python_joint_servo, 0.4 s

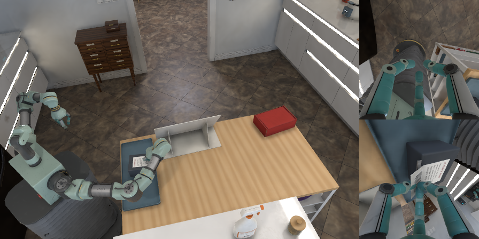R joints 97 64 -85 75 -97 124 54, 474 -376 98, -11 57 -82, -16 80 58, 3, tips 0 -16 144, 5 1 146, -6 4 146. L joints 119 54 -81 128 -103 130 32, 323 236 175, 0 0 -100, 100 0 0, 22, tips 0 19 147, 16 -9 147, -16 -9 146. Torso joints 244. Base. Camera -52 -1166 1370, 51 47 -72, 61 -79 -8
right.servo_j([1.698, 1.122, -1.484, 1.313, -1.693, 2.156, 0.937])
right.gripper.move(0.003)
right.move_thumb(0.000, -0.016, 0.144)
right.move_index(0.005, 0.001, 0.146)
right.move_middle(-0.006, 0.004, 0.146)
left.servo_j([2.075, 0.936, -1.410, 2.229, -1.800, 2.278, 0.565])
left.gripper.move(0.022)
left.move_thumb(0.000, 0.019, 0.147)
left.move_index(0.016, -0.009, 0.147)
left.move_middle(-0.016, -0.009, 0.146)
torso.move(0.244)
base.move(0.000, 0.000, 0.000)

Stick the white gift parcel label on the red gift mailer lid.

right.servo_j([1.747, 1.117, -1.487, 1.319, -1.713, 2.206, 0.946])
right.gripper.move(0.005)
right.move_thumb(0.000, -0.009, 0.141)
right.move_index(-0.011, -0.006, 0.135)
right.move_middle(0.010, -0.006, 0.136)
left.move_index(0.017, -0.010, 0.146)
left.move_middle(-0.017, -0.010, 0.146)
base.move(0.000, 0.000, 0.001)
